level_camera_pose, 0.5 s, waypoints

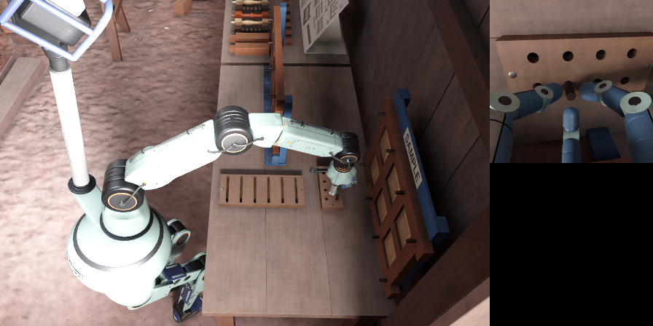R 319 1232 802, 8 99 13, 51 -16 85, 22, tips 0 -19 147, 16 9 147, -16 9 146. Base. Camera 1289, 0 81 59, 100 0 0
R580808451508599513551484585022t500500500i500500500m500500500 B500500500

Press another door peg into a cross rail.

R580810451509599513551484585017t500505500i496498500m504498500
